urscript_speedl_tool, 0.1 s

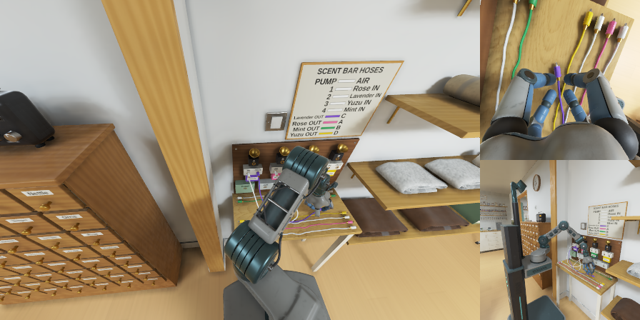R 415 762 483, 32 94 6, -35 18 -92, 27, tips 0 -23 157, 23 0 157, 0 23 157, -23 0 157. Base. Camera 808, 0 66 75, 100 0 0

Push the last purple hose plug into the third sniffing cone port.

speedl(in_tool([0.000, 0.000, 0.000, 0.00, 0.00, 0.00]), a=5)
rq_move(212)
set_thumb([0.000, 0.000, 0.000])
set_index([0.000, 0.000, 0.000])
set_middle([0.000, 0.000, 0.000])
set_ring([0.000, 0.000, 0.000])
set_base([0.000, 0.000, 0.00])
